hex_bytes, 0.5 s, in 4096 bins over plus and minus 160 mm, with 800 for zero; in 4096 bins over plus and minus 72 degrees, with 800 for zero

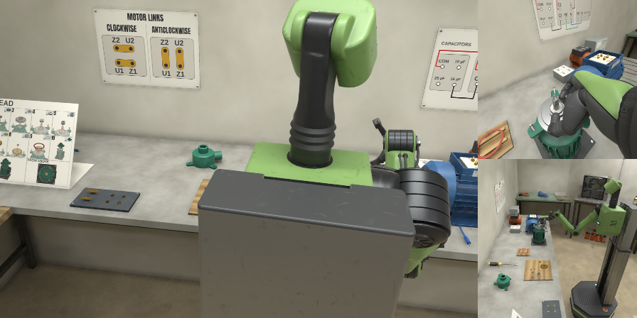R 443 585 1123, -29 79 54, 88 0 47, 20, tips 17 23 107, 17 71 108, 6 44 72, -10 40 64. Base. Camera 767, 1 46 89, 100 -2 0

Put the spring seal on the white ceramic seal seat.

8F880B6DC7EF80A7F8C7380080080080080C8018007FF81B800800800800800800
